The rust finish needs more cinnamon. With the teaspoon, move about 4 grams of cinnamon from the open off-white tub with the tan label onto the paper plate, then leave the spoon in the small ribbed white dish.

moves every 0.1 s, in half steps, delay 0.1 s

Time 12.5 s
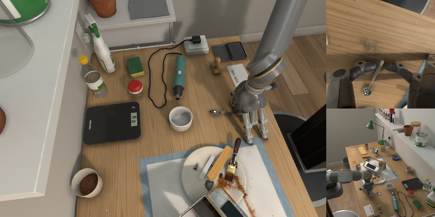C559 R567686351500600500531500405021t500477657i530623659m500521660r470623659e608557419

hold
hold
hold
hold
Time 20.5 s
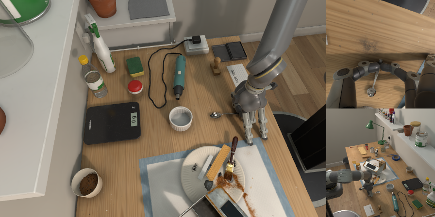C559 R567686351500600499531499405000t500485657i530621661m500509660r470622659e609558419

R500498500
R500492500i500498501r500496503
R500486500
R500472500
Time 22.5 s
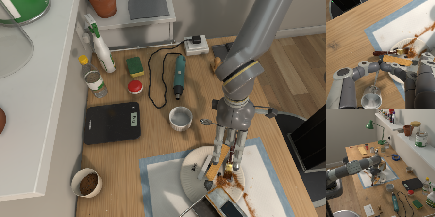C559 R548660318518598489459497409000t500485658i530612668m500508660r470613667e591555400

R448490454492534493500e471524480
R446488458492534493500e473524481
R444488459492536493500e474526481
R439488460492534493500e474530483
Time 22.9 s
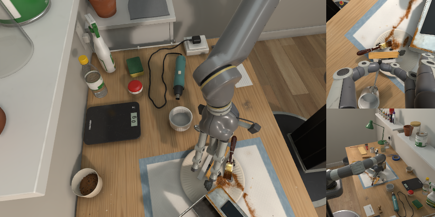C559 R537658308520596479437496423000t500485658i530612668m500508660r470613667e583561394

R434486462489534494500
R434488464487534494500
R433488466487534494500
R432488470489534496500
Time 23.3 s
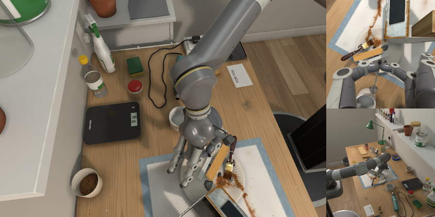C559 R523655299519592467418496443000t500485658i530612668m500508660r470613667e578567390

R433488472489534496500
R431488478486534498500e483530493
R431488478486534498500e488532498
R432488482486536498500
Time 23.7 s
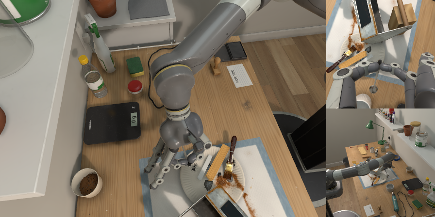C559 R507652292512588455406496466000t500485658i530612668m500508660r470613667e573573386

R434488483485536500500
R433488485487534502500
R433488487487534502500
R437488488487534502500
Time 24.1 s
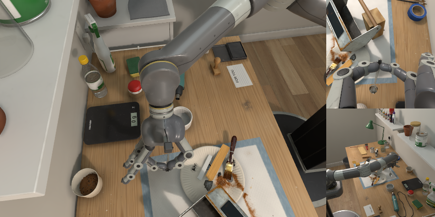C559 R492649288501583444400496493000t500485658i530612668m500508660r470613667e571578384

R438488491486534504500e498516506
R439488493486536504500e498516508
R440490496486536504500
R440488498486534506500
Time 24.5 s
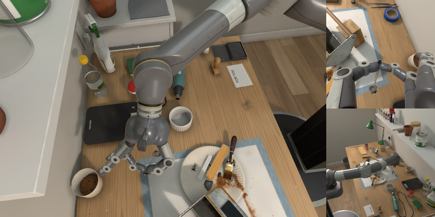C559 R478647286485577438402496519000t500485658i530612668m500508660r470613667e570581383

R444488499487534508500
R444490499487536508500
R446490499487534508500
R445488501487534508500
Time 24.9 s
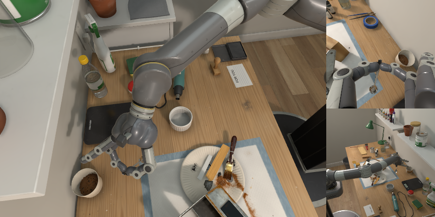C559 R464644285465570437411496545000t500485658i530612668m500508660r470613667e569581383

R444488503486534510500
R449490502488534511500
R451492501488534511500
R456490501488532511500
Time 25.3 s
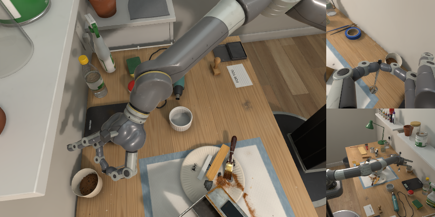C559 R452642286446561442425497566000t500485658i530612668m500508660r470613667e569578379

R461492502490530512500
R466494502492528512500
R473492500494524511500
R477492501495520509500
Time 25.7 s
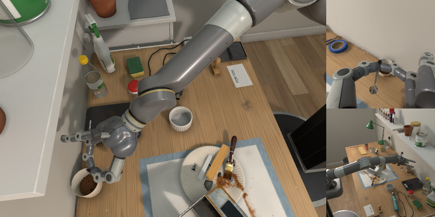C559 R442641286430552451442498581000t500485658i530612668m500508660r470613667e569568366

R475492505495520509500
R475492505497522510500
R475490500497524510500
R473490500496526511500
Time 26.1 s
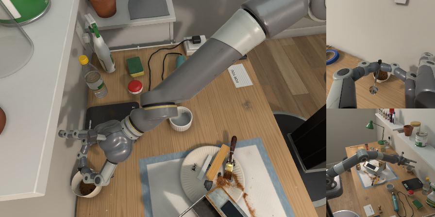C559 R437640286421546460455499589000t500485658i530612668m500508660r470613667e572560346

R472494502496528511500
R473494500498528514500
R473494500498530514500
R475494498498530514500
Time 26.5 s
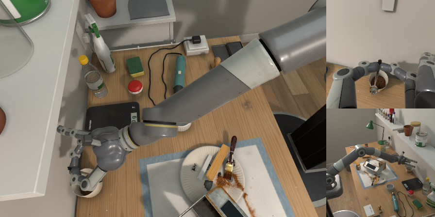C559 R430638286411538474472500596000t500485658i530612668m500508660r470613667e575562323

R478492495500528515500
R485494495501524511500
R489496494499516508500
R496496499
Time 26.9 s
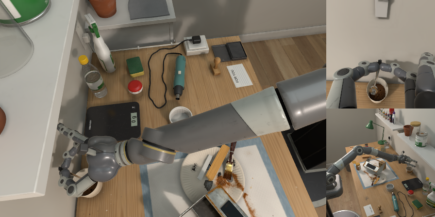C559 R425637285405530491490501600000t500485658i530612668m500508660r470613667e580573301

R501500504501504503500
hold
R499502502502502501500
hold
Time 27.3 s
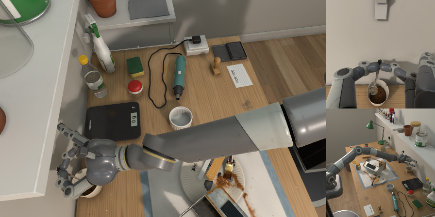C559 R425636285404528494494501600000t500485658i530612668m500508660r470613667e581577297

hold
hold
hold
R501500503
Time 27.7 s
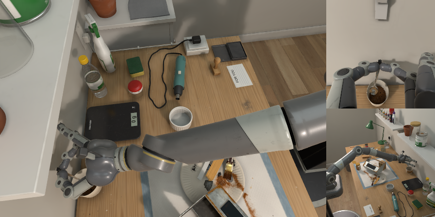C559 R425636285404528495494500600000t500485658i530612668m500508660r470613667e581578296

hold
hold
R499500502
hold
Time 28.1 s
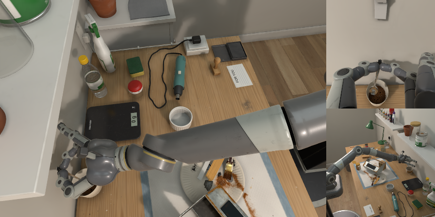C559 R425636285404528495494500600000t500485658i530612668m500508660r470613667e582578296

hold
hold
hold
hold
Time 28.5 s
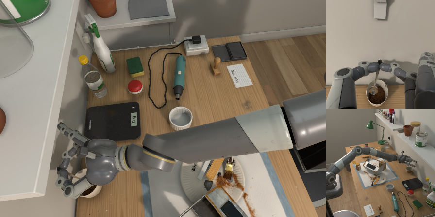C559 R425637285404528495494500600000t500485658i530612668m500508660r470613667e581578296

hold
hold
hold
hold
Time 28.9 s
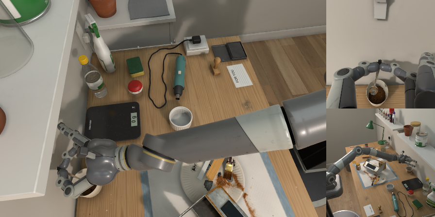C559 R425637285404528495494500600000t500485658i530612668m500508660r470613667e581578296

hold
hold
hold
hold
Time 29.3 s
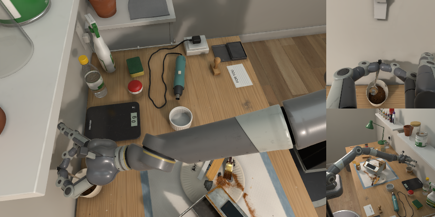C559 R425637285404528495494500600000t500485658i530612668m500508660r470613667e581578296

hold
hold
hold
hold
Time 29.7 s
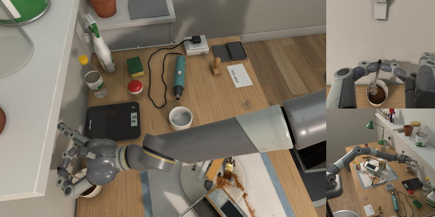C559 R425637285404528495494500600000t500485658i530612668m500508660r470613667e581578296

hold
hold
hold
hold
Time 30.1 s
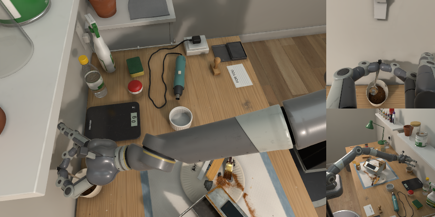C559 R425637285404528495494500600000t500485658i530612668m500508660r470613667e581578296

hold
hold
hold
hold
